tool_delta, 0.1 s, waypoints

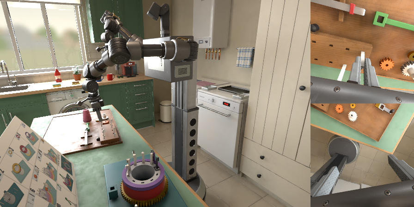R -323 136 1295, 0 100 0, -87 0 50, 110. L -348 405 994, 13 99 5, -35 0 94, 8. Base. Camera 482, -1 31 95, 100 4 0

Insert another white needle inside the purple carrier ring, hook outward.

R500500500500500501500 L497499478500499499492 B500500500
